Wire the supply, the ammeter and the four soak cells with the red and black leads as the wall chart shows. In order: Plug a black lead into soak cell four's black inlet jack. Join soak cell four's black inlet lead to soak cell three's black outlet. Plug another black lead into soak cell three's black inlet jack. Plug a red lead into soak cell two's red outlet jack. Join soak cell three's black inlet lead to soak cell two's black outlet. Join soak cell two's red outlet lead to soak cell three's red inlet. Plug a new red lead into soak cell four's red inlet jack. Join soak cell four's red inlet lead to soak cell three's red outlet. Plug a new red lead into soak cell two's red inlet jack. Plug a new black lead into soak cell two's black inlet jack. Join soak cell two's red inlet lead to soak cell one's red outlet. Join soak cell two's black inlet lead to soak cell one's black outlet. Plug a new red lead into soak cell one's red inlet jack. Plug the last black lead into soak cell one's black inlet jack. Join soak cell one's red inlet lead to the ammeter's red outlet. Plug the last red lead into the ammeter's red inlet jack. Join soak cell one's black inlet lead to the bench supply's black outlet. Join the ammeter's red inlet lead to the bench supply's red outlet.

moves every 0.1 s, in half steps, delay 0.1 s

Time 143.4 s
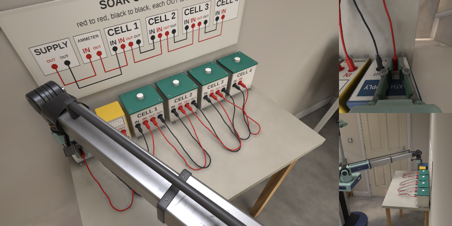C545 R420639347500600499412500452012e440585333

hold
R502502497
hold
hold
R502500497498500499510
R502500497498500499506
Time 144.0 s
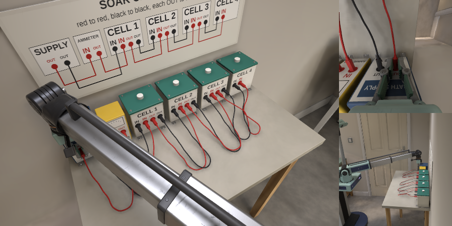C545 R420640347499600500412500453012e440585332

hold
hold
R501492498
R504472493
R509448482
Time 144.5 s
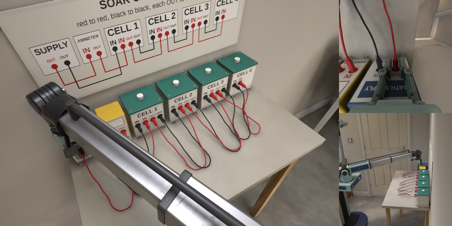C545 R420639347500600500412500453018e440585332

R519426465
R527414448500500500540
R534412436500500500540
R538414430500500500540
R542418427500500500540
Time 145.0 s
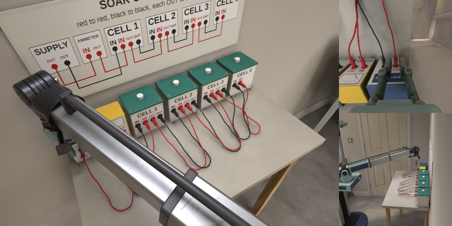C545 R424625339500600500412500453021e444572325

R540426431500500500540
R531442441500500500538
R521458457
R512478477
hold
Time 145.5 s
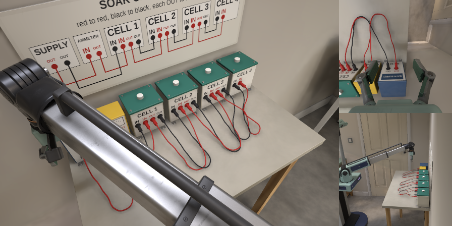C545 R431611326500600500412500453093e452560312

hold
hold
hold
hold
hold
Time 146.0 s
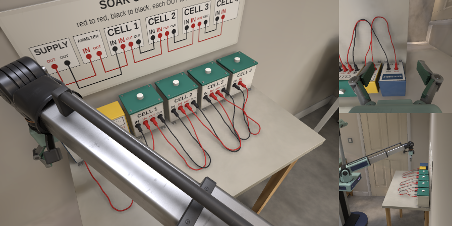C545 R432610325500600500412500453096e452559311

hold
hold
hold
hold
hold
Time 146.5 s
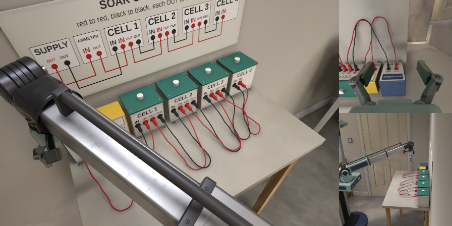C545 R432610325500600500412500453096e452559311

done
